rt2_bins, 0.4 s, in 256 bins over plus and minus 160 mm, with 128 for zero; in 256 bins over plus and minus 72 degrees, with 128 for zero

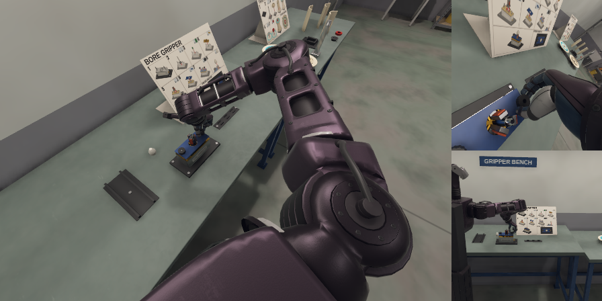R 517 -227 101, -6 8 -99, 63 -77 -10, 24, tips 12 19 105, 20 55 105, 5 56 106, -8 33 51, -18 33 46. Base. Camera 109 -44 613, 45 -33 -83, -60 -80 0

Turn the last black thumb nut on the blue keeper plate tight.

0 128 129 128 128 128 211 160 128 128 128 128 129 128 128 130 128 128 128 130 128 128 128 128 128 128
